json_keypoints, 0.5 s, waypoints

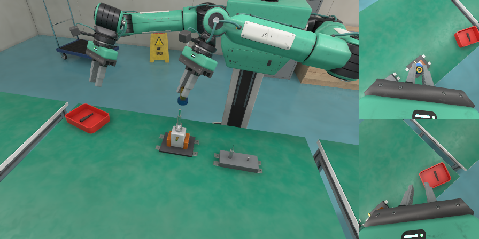R 606 -510 208, 38 -18 -91, -43 -90 0, 30. L 604 -196 240, 38 -28 -88, -64 -77 -3, 16. Camera 1136 -44 580, -74 -22 -63, -32 95 4
{"right": {"points": [560.7, -487.9, 316.9, 616.6, -487.1, 207.8, 595.0, -532.2, 207.8]}, "left": {"points": [558.5, -162.4, 345.9, 592.3, -209.3, 239.2, 615.3, -181.9, 240.4]}}

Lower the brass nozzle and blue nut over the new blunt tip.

{"right": {"points": [562.3, -494.9, 317.5, 617.9, -495.7, 208.3, 595.6, -540.4, 208.7]}, "left": {"points": [552.8, -173.8, 297.4, 590.1, -216.7, 190.7, 609.3, -194.0, 192.5]}}
